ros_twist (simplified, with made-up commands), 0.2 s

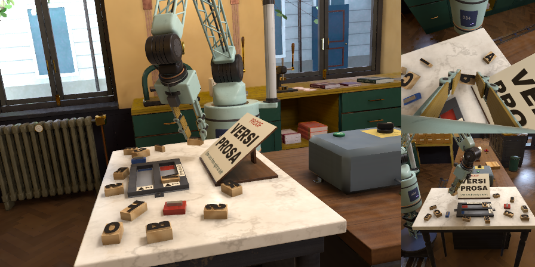R 616 -11 95, -50 4 -86, 12 99 -2, 50. Base. Camera 1707 354 356, -93 -29 -23, -28 96 -8

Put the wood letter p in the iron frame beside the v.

twist: {linear: {x: 0.087, y: -0.024, z: 0.025}, angular: {x: -0.04, y: -0.02, z: -0.72}}
gripper: {position: 0.045}
cmd_vel: {linear: {x: 0.000, y: 0.000}, angular: {z: 0.00}}
